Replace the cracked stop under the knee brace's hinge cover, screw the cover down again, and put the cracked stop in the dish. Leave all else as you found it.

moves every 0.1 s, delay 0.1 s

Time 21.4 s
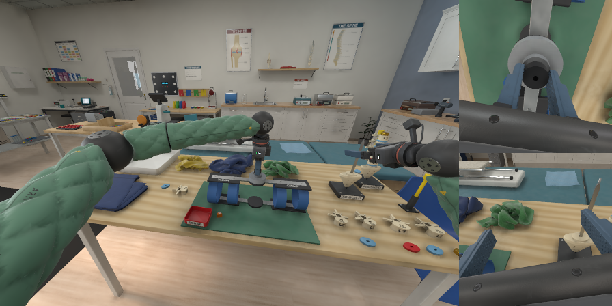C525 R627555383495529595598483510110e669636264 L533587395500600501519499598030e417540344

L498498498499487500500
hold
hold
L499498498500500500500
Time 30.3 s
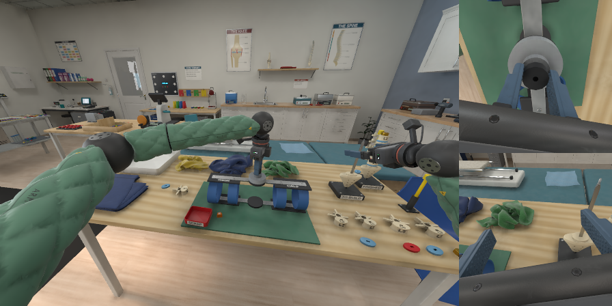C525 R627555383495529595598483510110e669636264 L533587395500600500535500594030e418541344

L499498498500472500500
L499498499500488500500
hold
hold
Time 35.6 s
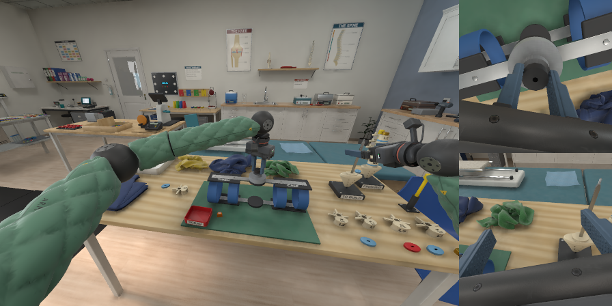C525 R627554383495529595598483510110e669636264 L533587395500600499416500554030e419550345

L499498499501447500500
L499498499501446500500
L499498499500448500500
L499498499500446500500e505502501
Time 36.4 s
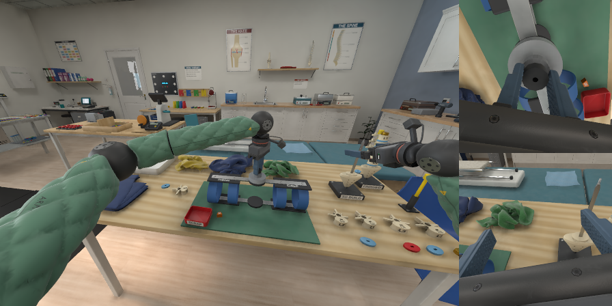C525 R627554383495529595598483510110e669636264 L533587395500600500449500414030e418548345

L499498498500446500500
L498498498500446500500
L498498498500446500500e507502502
L498498499500447500500
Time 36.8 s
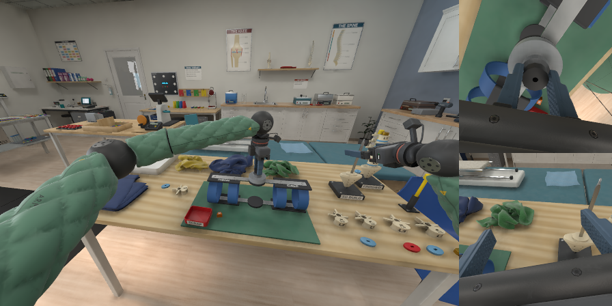C525 R627554383495529595598483510110e669636264 L533587395501600500536500407030e417547345

L499498498500447500500
L499498498499447500500
L499499498499447500500
L499499499499447500500
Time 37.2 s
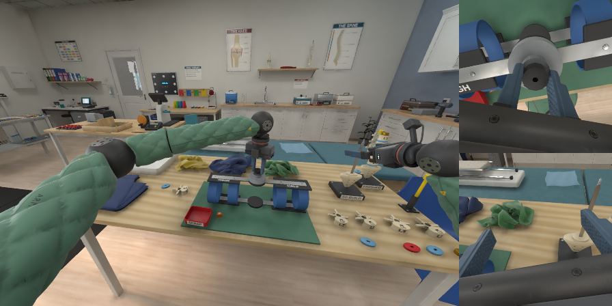C525 R627555383495529595598483510110e669636264 L533587395501600501588500452030e417546345

L499498498500447500500
L499498498500446500500
L499498498500447500500
L499499498499446500500
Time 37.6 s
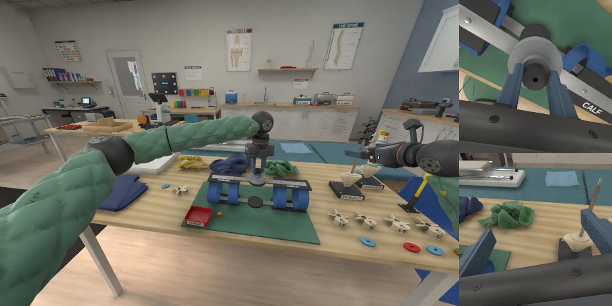C525 R627555383495529595598483510110e669636263 L533587395500600501595499530030e417543344

L499498498499447500500
L500498498499447500500
L500498498500448500500
L500498498500456501500
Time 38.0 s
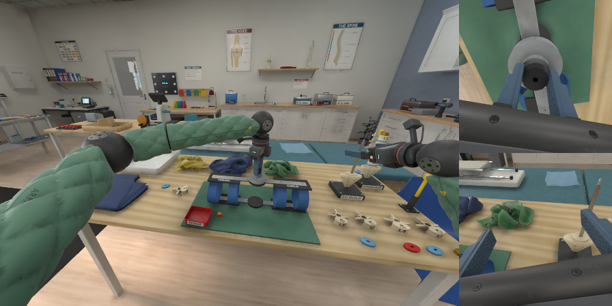C525 R627555383495529595598483510110e669636263 L533587395500600500544500590030e417540344

L500498498500465500500
L500498498500480500500
hold
hold
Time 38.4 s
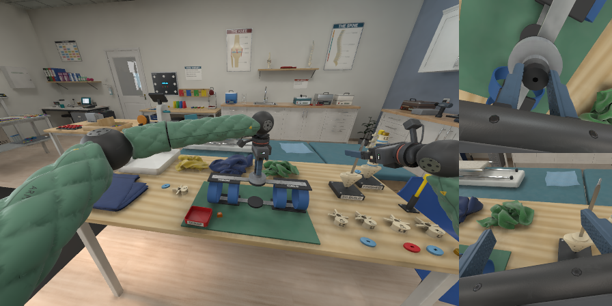C525 R627555383495529595598483510110e669636264 L533587395499600500494500600030e418538344

L500498498500501500512
hold
hold
hold
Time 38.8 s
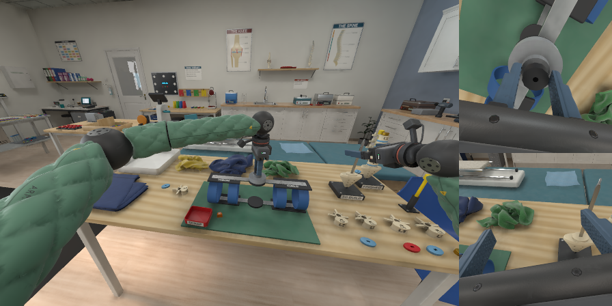C525 R627555383495529595598483510110e669636263 L533587395499600500494500600043e418538344

hold
L499499499500509500500
L499499499500523500500
L499498499500537500500
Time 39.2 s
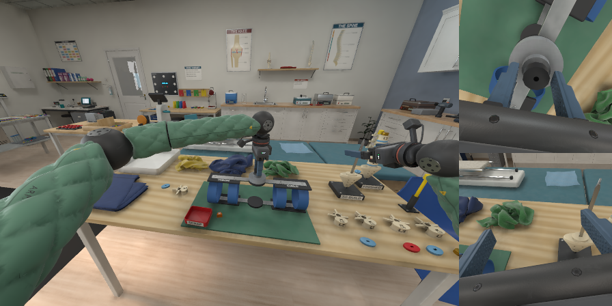C525 R627555383495529595598483510110e669636264 L533587395499600500504500600042e418539344

L499498499500547500500
L499498499500551500500
L499499498500554500500
L499499498500553500500
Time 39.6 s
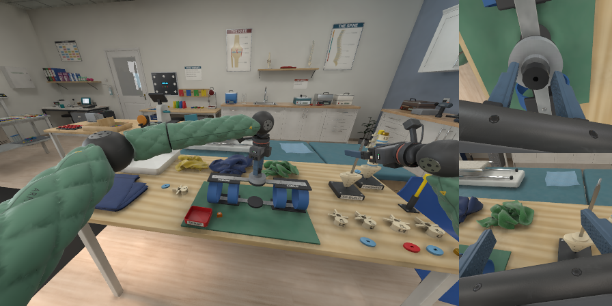C525 R627555383495529595598483510110e669636264 L533587395499600500561500580042e418541344

L500499499500552500500
L500498499500553500500
L499498499500553500500
L499498499500553500500
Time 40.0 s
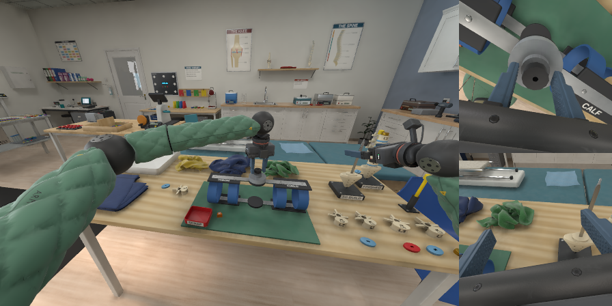C525 R627555383495529595598483510110e669636264 L533587395500600500599500512042e418543345

L499498499500553500500
L500499498500554500500
L500499498500553499500
L499498499500554499500
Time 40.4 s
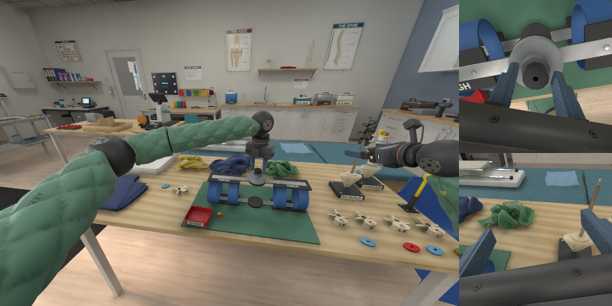C525 R627555383495529595598483510110e669636264 L533587395500600500578500437042e418545345

L499498499500553500500
L499498499500553500500
L500498499500554500500
L499499499500553500500
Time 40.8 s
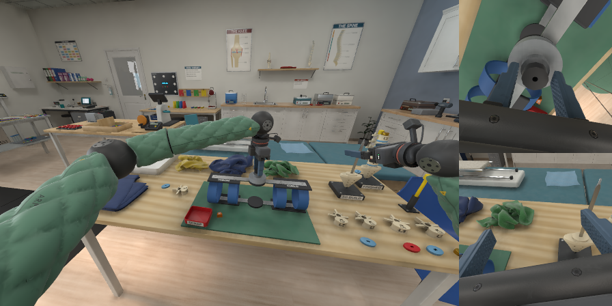C525 R627555383495529595598483510110e669636264 L533587395500600500507500400042e418547345

L499499498500552500500
L499498498500553500500
L499498498500554500500
L500499499500554500500
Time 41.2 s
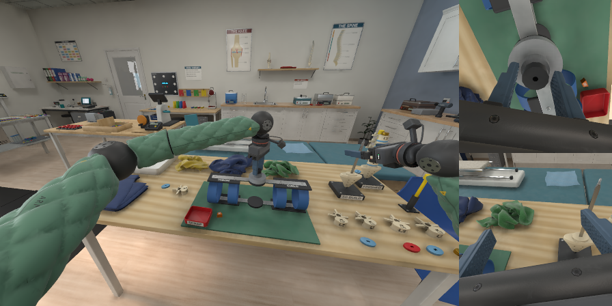C525 R627555383495529595598483510110e669636264 L533587395500600500434500425042e418548345

L500499499500553500500
L499498499500554500500
L499498498500554500500
L499498498500554500500
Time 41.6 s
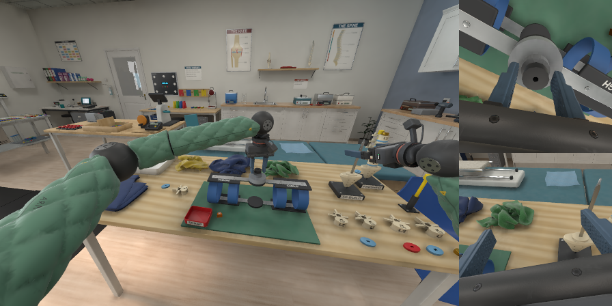C525 R627555383495529595598483510110e669636264 L533587395500600500400500496042e418549345

L500498499500553500500e508509502
L500498499500549500500
L499499499500541500500
L499498499500526500500
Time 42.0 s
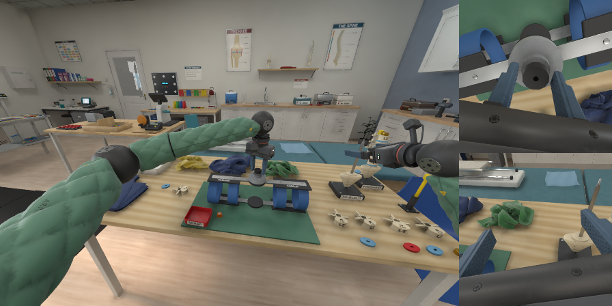C525 R627555383495529595598483510110e669636264 L533587395499600500427500568042e419551345

L499498498500511500500
hold
hold
L500499499500500500484
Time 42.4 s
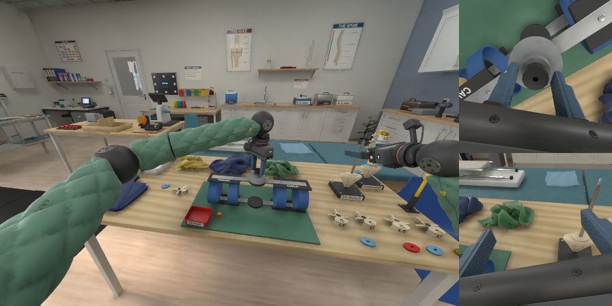C525 R627555383495529595598483510110e669636264 L533587395499600500445500584042e419551345

hold
hold
L499498498
hold
L499498498500490500500
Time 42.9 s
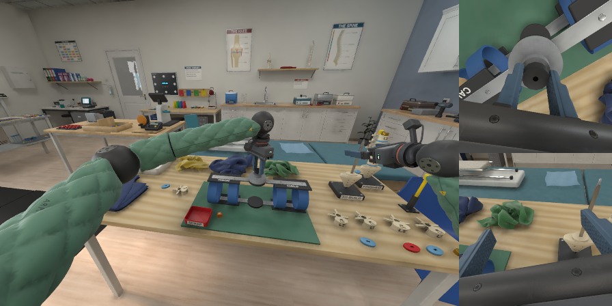C525 R627555383495529595598483510110e669636263 L533587395499600500445500584030e419551345

L499498498500476500500
L499498499500463500500
L499498499500454500500
L499498498500448500500
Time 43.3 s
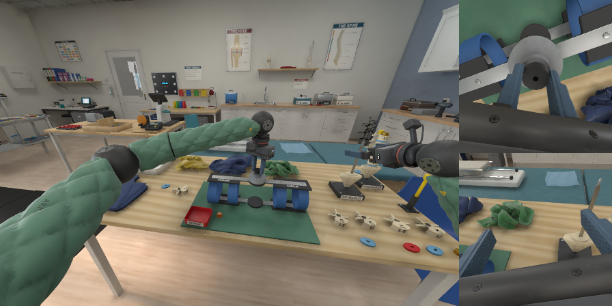C525 R627555383495529595598483510110e669636263 L533587395500600499421500562030e419551345

L499498498501447500500
L499498498500447500500
L499498499500446500500
L499498499500446500500
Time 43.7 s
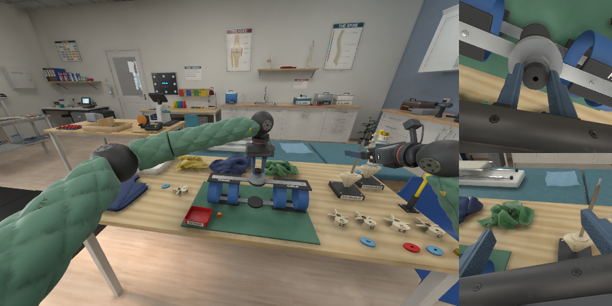C525 R627555383495529595598483510110e669636263 L533587395500600499402500478030e418549345

L499498498500446500500
L500498498500446500500
L500498498500446500500
L500498498500446500500
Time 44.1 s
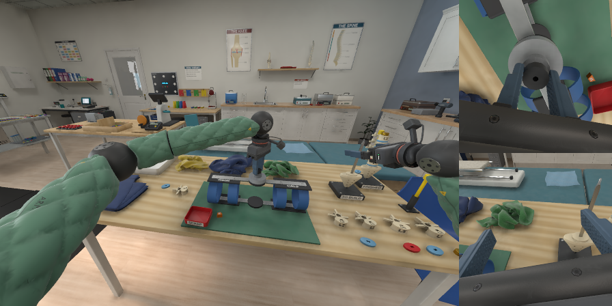C525 R627555383495529595598483510110e669636263 L533587395501600500449500414030e418548345

L500498498500448500500
L500498499500446500500e506501501
L500498499500447500500
L500498499500447500500
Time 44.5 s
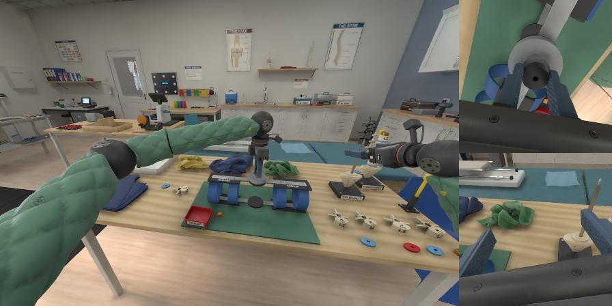C525 R627554383495529595598483510110e669636264 L533587395501600500517500401030e418547345

L500498499500447500500
L499498499500447500500
L499498499500446500500
L499498499500446500500
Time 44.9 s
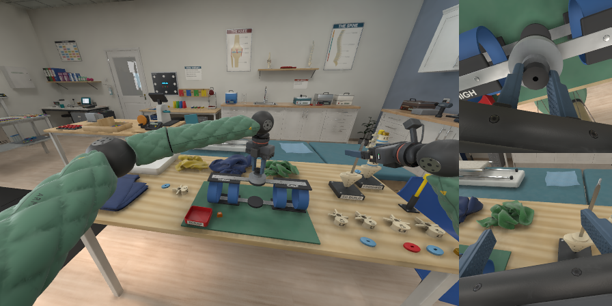C525 R627554383495529595598483510110e669636264 L533587395500600501588500452030e418544345

L499498499500447500500
L499498499500446500500e505502501
L499498499500446499500
L499498499500446499500
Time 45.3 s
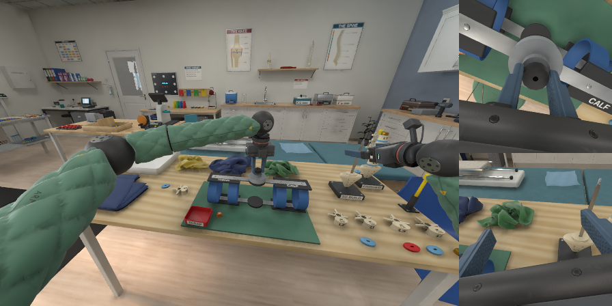C525 R627555383495529595598483510110e669636264 L533587395499600500598500520030e418543345

L499498499500446500500
L499498499500447500500
L499498499501448500500
L499498499500451500500
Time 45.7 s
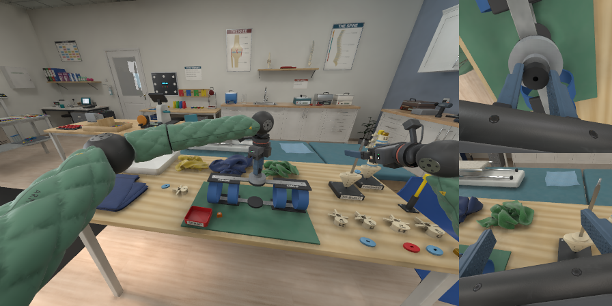C525 R627555383495529595598483510110e669636264 L533587395500600500553500585030e418542344

L499498499500458500500
L499498499500473500500
L499498499500488500500
hold
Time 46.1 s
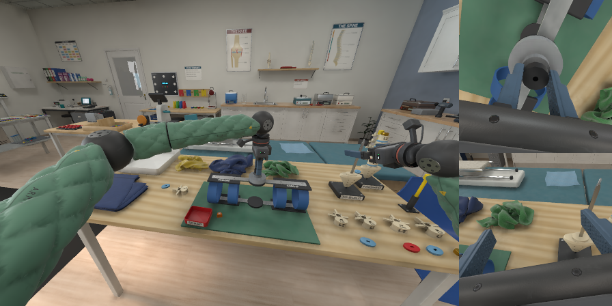C525 R627555383495529595598483510110e669636264 L533587395500600500496500600030e418539344

hold
L499498498500500500512
hold
hold
hold
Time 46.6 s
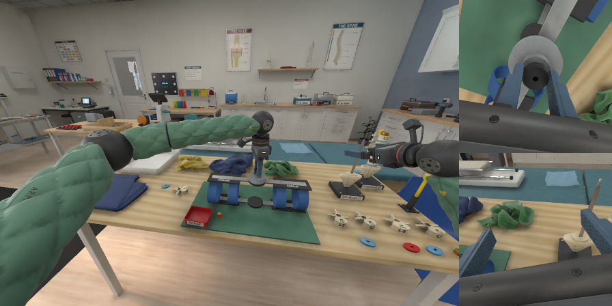C525 R627555383495529595598483510110e669636263 L533587395500600500494500600042e417539344

L499498499500504500500
L499498499500516500500
L499499499500530500500
L500499499501543500500
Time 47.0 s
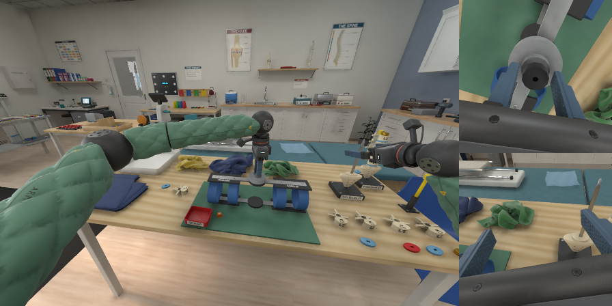C525 R627555383495529595598483510110e669636264 L533587395500600500504500600042e418539344

L500499499501550500500
L499498498500552500500
L499498498500554500500
L499498499500553500500
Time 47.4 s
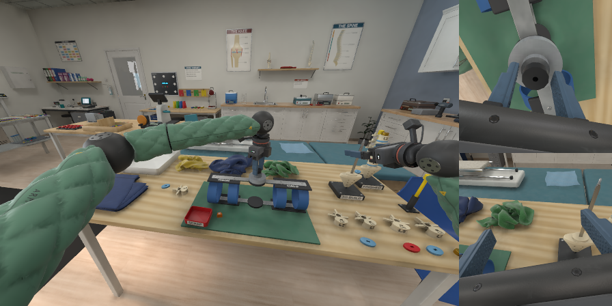C525 R627555383495529595598483510110e669636264 L533587395500600500568500573042e418542344

L500499499500553500500
L500499499500553500500
L499498499500553500500
L499498498500554500500
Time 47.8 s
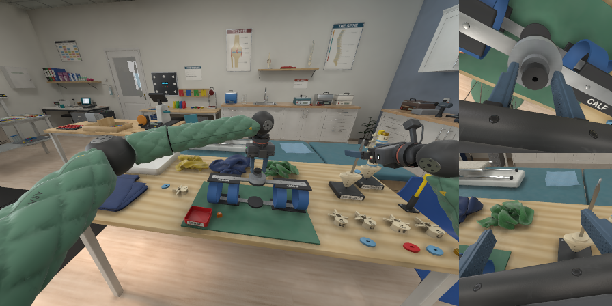C525 R627555383495529595598483510110e669636264 L534587395500600500600500502042e418544345

L499499498500554499500
L500499499500553499500
L499498499500553500500
L499498499500553500500
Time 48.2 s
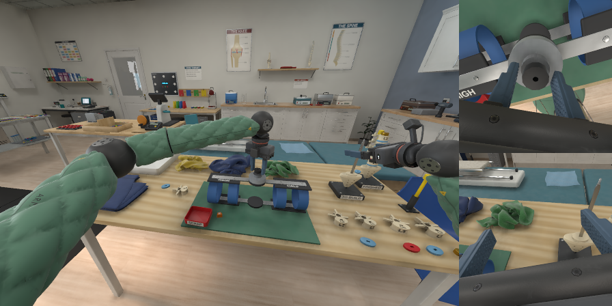C525 R627555383495529595598483510110e669636264 L533587395500600500570500429042e418546345

L500498499500553500500
L500498498500554500500
L499498498500553500500
L499499499500553499500
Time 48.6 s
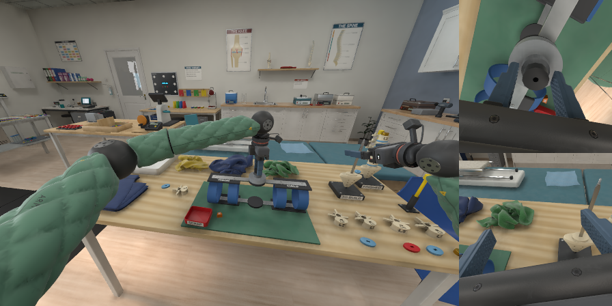C525 R627555383495529595598483510110e669636264 L534587395500600500488500401042e418547345

L499499499500554499500
L499498498500553500500
L499498498500554500500
L500498499500553500500
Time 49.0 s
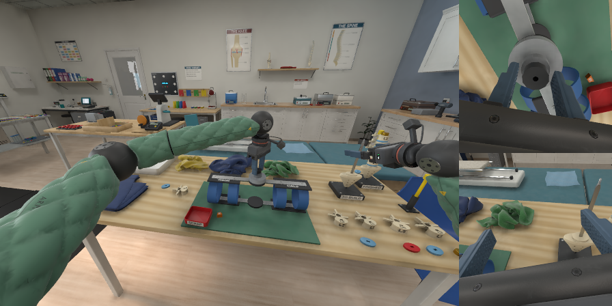C525 R627555383495529595598483510110e669636263 L533587395500600499426500433042e418548345

L500499499500553500500
L500499499500553500500
L499498499500554500500
L499498499500553500500
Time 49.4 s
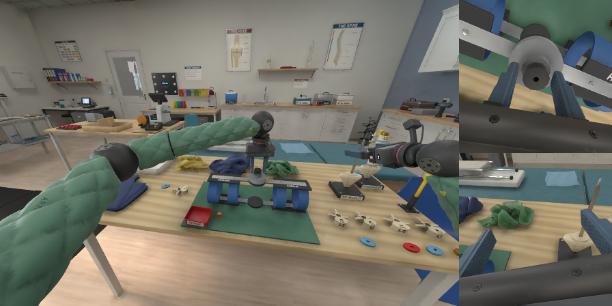C525 R627555383495529595598483510110e669636264 L534587395500600499400500507042e419549345

L499498498500551500500
L499498498500545500500
L499498499500534500500
L499499499500519500500
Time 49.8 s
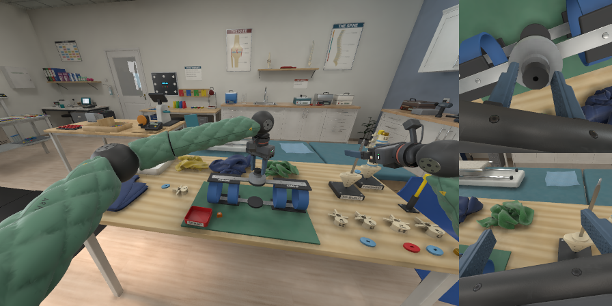C525 R627555383495529595598483510110e669636264 L533587395499600500432500573042e419550345

hold
hold
L500498498500500499484
hold
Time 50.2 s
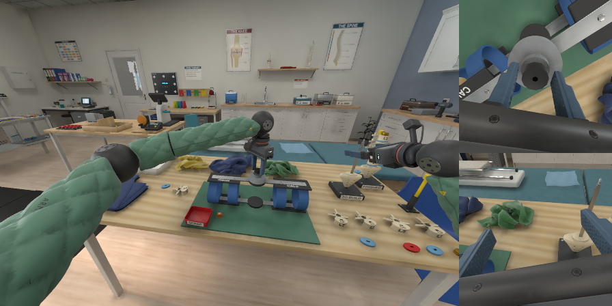C525 R627555383495529595598483510110e669636264 L533587395499600500445500583042e419550345

L499498499
hold
hold
L499498499501491500500
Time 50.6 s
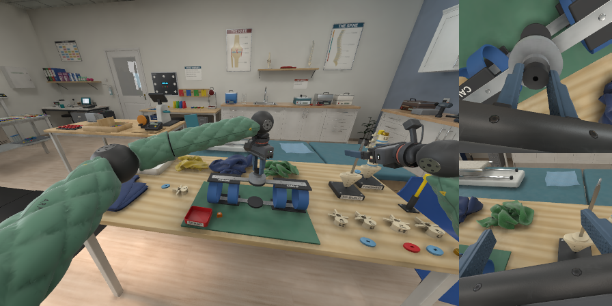C525 R627555383495529595598483510110e669636264 L533587395500600499445501583030e418550345

L499498499501476500500e505504501
L499498499500462500500
L499498499500453501500
L499498498500448501500
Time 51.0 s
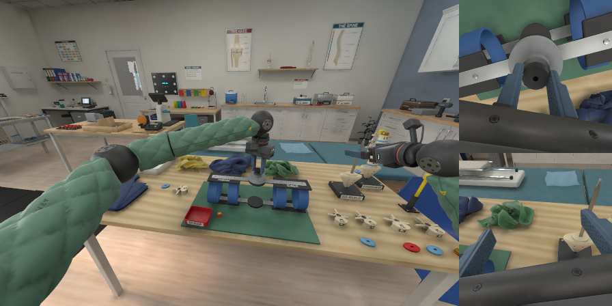C525 R627554383495529595598483510110e669636264 L533587395500600499416500554030e418551345

L499498498500447500500
L499498498500445500500
L500498499500447500500
L500498499500446500500
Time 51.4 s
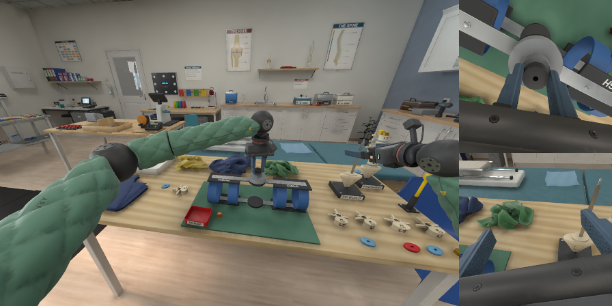C525 R627555383495529595598483510110e669636264 L533587395500600500403500477030e418549345

L500498498500446500500
L500498498500445500500e505503501
L500498499500446500500
L500498499500446500500
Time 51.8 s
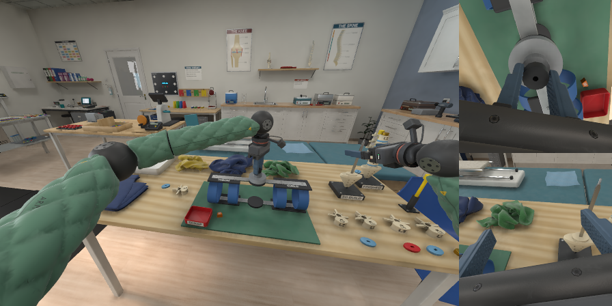C525 R627555383495529595598483510110e669636264 L533587395501600500450500413030e418548345

L500498499500446500500
L500498498500446500500
L500498499500447500500
L500498499500446500500
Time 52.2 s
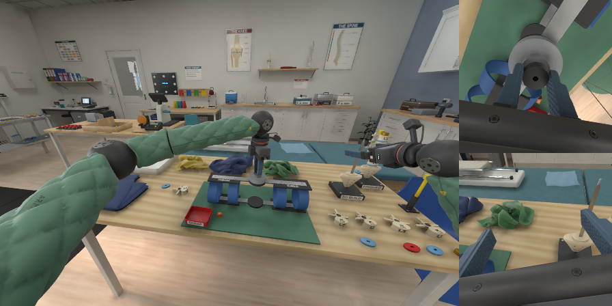C525 R627555383495529595598483510110e669636264 L533587395500600500529500404030e418547345

L500498499500446500500
L500498498500445500500
L500498499500446500500
L500498499500446500500
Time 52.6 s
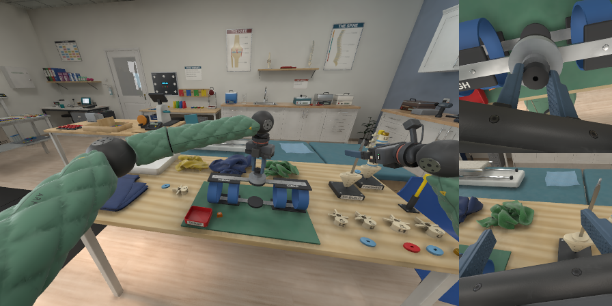C525 R627555383495529595598483510110e669636264 L533587395500600500589500455030e418545345

L500498499500446500500
L500498499500446500500e506501501
L499498499500446500500
L499497499501446500500
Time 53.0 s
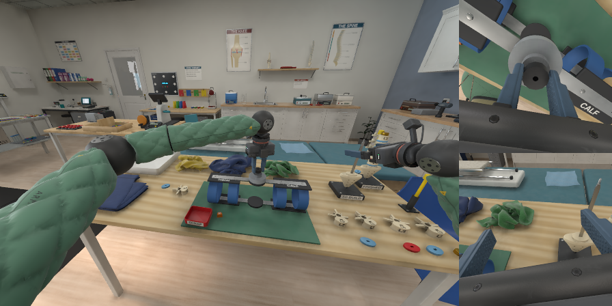C525 R627554383495529595598483510110e669636264 L534586395500600500594500534030e418543345

L499496499501447500500
L499496499500451500500
L499497499500459500500
L499498499500472500500
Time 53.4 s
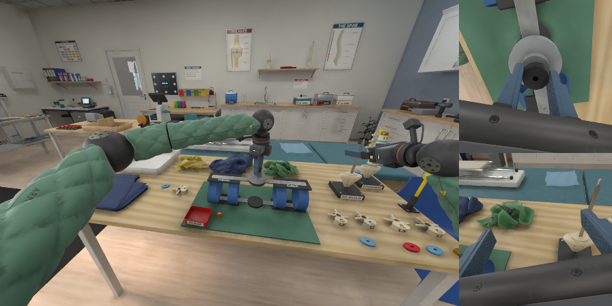C525 R627554383495529595598483510110e669636264 L533586395499600500545500589030e418540344

L499498499500489500500
hold
hold
L499493498
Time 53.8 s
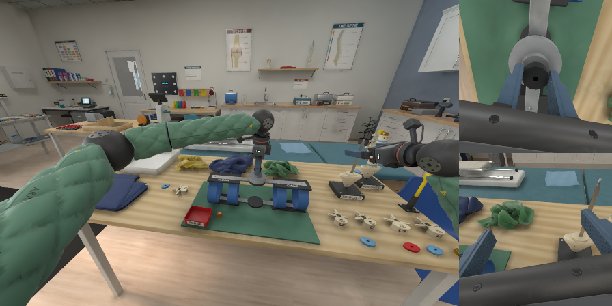C525 R627554383495529595598483510110e669636264 L533586395499600500530501595030e418540344

L499488498
L499484497501505500500
L497483493501510500500
L491487481500513500500
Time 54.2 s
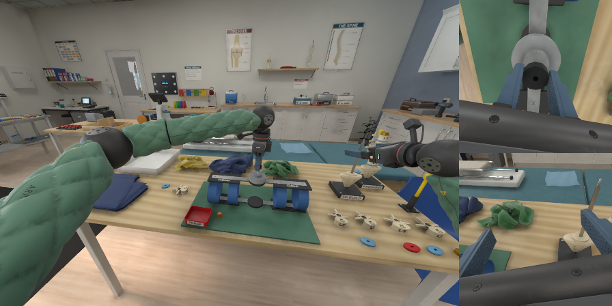C525 R627554383495529595598483510110e669636264 L533581395499600500535500594030e418537344

L485493468499516500500
L482498462500517500500
L482501461500517500500
L484504463499518500500
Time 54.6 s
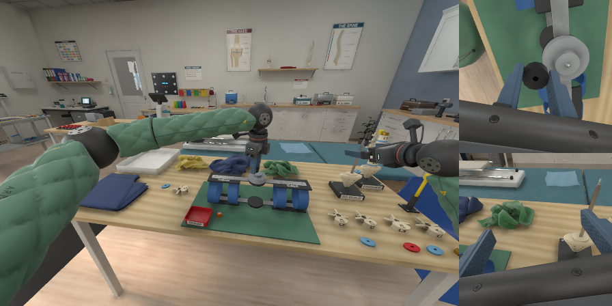C525 R627554383495529596598483510110e669636264 L527579382499600501556499583030e409536342

L486506466499518500500
L488510471499518500500
L489514474499518500500
L490520479500518500500
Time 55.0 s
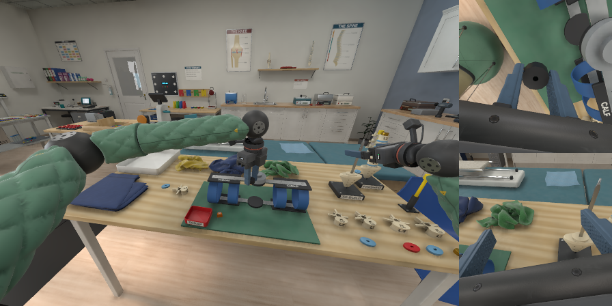C525 R627554383495529595598483510110e669636264 L522583368500600500576500565030e400539340

L492524482500517500500
L494529486500517500500
L496534490500518500500
L497539494500518500500
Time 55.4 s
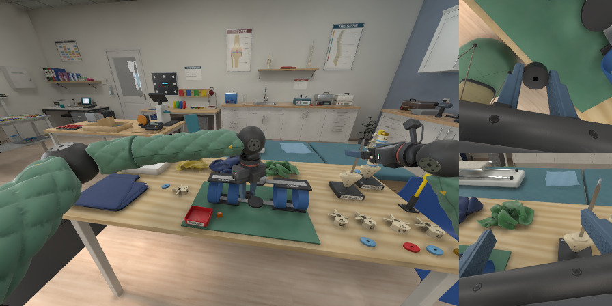C525 R627554383495529595598483510110e669636264 L519595362500600500590500543030e395547339

L498540497500517500500
L499541498500517500500
L499540498500518500500
L499537499501517500500
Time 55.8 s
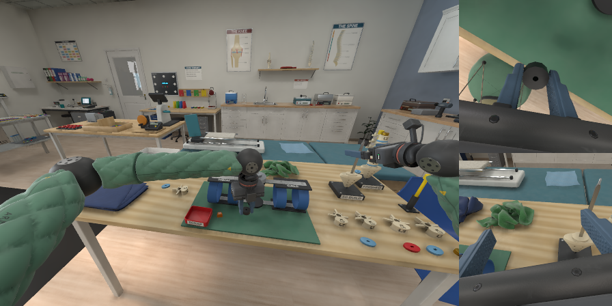C525 R627554383495529595598483510110e669636264 L518613361499600500598501517030e394557339

L500532499501514500500
L500523498500509500500
L500515499500506500500
L499510499
